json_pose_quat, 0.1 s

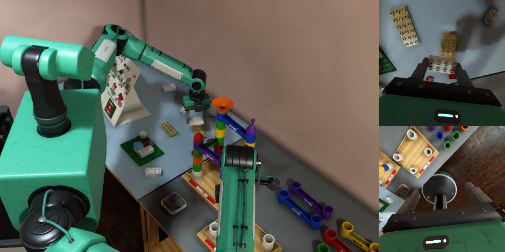R 484 -129 368, 0 0 -100, 0 -100 0, 110. L 471 605 90, 0 0 -100, 99 12 0, 62. Base. Camera 308 -762 1234, 7 75 -65, 100 -8 2
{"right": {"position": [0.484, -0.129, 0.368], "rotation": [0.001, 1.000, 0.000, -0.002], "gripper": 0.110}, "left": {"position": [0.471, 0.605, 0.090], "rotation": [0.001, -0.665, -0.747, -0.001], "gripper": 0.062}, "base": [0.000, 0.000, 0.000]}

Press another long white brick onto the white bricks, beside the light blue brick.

{"right": {"rotation": [0.000, 1.000, 0.000, -0.001]}, "left": {"position": [0.425, 0.581, 0.091], "rotation": [0.000, -0.634, -0.773, 0.001], "gripper": 0.052}}
